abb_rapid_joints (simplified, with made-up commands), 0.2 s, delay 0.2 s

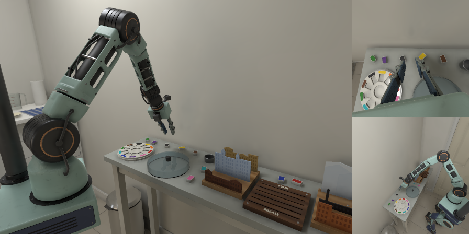R joints -14 36 27 106 120 -17 49, 544 360 120, 43 29 -85, 61 -79 4, 34. Torso joints 366. Base. Camera 59 -591 504, 47 84 -28, 87 -50 -4
MoveAbsJ [-14.4,36.4,26.8,105.7,119.8,-16.7,48.6], v10, fine, tool0;
g_MoveTo 33.8;
Set_torso [366.3];
Set_base [0.0,0.0,0.0];

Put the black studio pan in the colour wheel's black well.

MoveAbsJ [-8.9,52.2,40.6,91.1,124.7,-27.4,26.0], v400, fine, tool0;
Set_base [-0.1,0.0,0.0];
